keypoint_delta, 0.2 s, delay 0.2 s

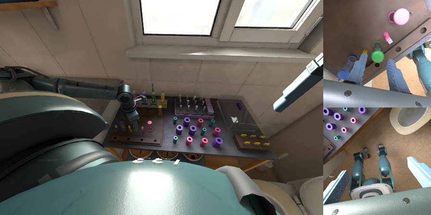R 267 137 105, 0 100 0, 85 0 -53, 110. L -151 494 345, 0 100 0, 52 0 -85, 37. Base. Head 32 47. Camera 605, 0 73 69, 100 0 0

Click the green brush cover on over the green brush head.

R500500500 L500510499501501501501501501 B500500500
